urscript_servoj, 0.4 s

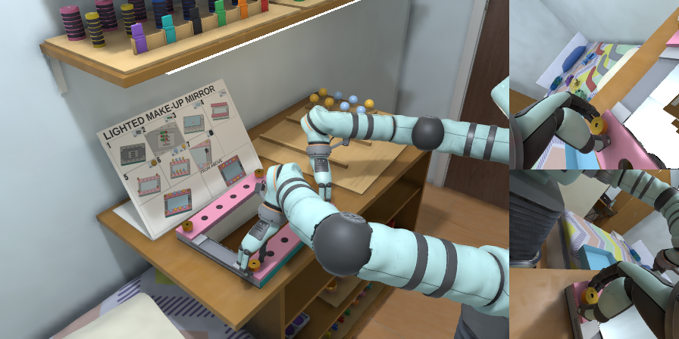R joints 105 21 -54 44 147 -114 -41, 608 39 46, -1 1 -100, -56 83 2, 31, tips 13 17 104, 18 61 105, 4 61 105. L joints 123 66 -107 90 123 -119 172, 618 323 46, 0 -1 -100, -8 -100 1, 32, tips 13 -17 104, 18 -62 105, 4 -62 105. Torso joints 95. Base. Camera 180 838 754, 53 -64 -56, -79 -61 -5
servoj([1.8250, 0.3725, -0.9354, 0.7593, 2.5699, -1.9916, -0.7167]) # right
rq_move(156) # right
set_thumb([0.013, 0.017, 0.104]) # right
set_index([0.018, 0.061, 0.105]) # right
set_middle([0.004, 0.061, 0.105]) # right
servoj([2.1496, 1.1518, -1.8606, 1.5785, 2.1446, -2.0740, 3.0002]) # left
rq_move(154) # left
set_thumb([0.013, -0.017, 0.104]) # left
set_index([0.018, -0.062, 0.105]) # left
set_middle([0.004, -0.062, 0.105]) # left
set_torso([0.095])
set_base([0.000, 0.000, 0.0000])

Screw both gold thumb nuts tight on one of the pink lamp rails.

servoj([1.8396, 0.3547, -0.9377, 0.7236, 2.5843, -2.0287, -0.7317]) # right
set_middle([0.004, 0.062, 0.105]) # right
servoj([2.1588, 1.1371, -1.8751, 1.5591, 2.1753, -2.0894, 3.0212]) # left
set_thumb([0.013, -0.018, 0.104]) # left
set_middle([0.004, -0.061, 0.105]) # left
set_base([0.000, 0.000, 0.0001])
